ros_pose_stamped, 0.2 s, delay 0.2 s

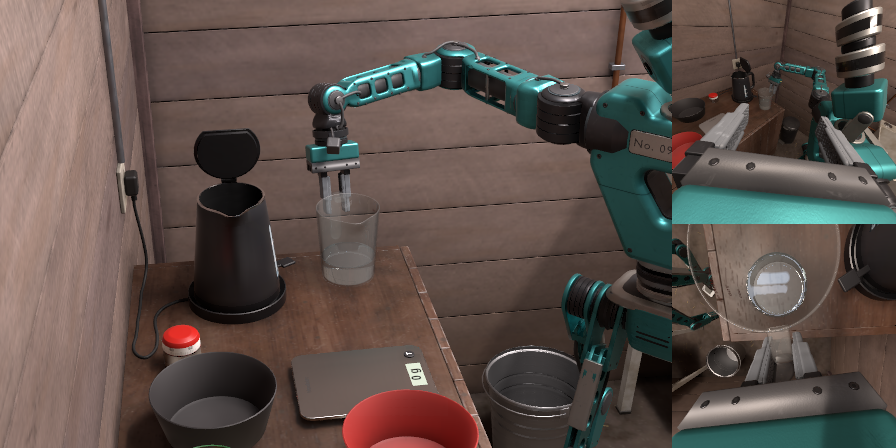R 254 -587 106, 16 20 -97, 79 -62 0, 26. L 303 109 525, -16 -95 -29, -99 17 -2, 94. Camera 1648 487 975, -70 -54 -46, -61 80 -1
right_pose: {position: {x: 0.2537, y: -0.5873, z: 0.1057}, orientation: {x: -0.892, y: -0.433, z: -0.117, w: 0.058}}
right_gripper: {position: 0.0258}
left_pose: {position: {x: 0.3027, y: 0.1087, z: 0.5253}, orientation: {x: 0.511, y: -0.618, z: 0.392, w: 0.451}}
left_gripper: {position: 0.0940}

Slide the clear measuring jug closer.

right_pose: {position: {x: 0.2359, y: -0.5675, z: 0.1057}, orientation: {x: -0.948, y: -0.290, z: -0.124, w: 0.039}}
right_gripper: {position: 0.0010}
left_pose: {position: {x: 0.3027, y: 0.1088, z: 0.5253}, orientation: {x: 0.511, y: -0.618, z: 0.392, w: 0.451}}
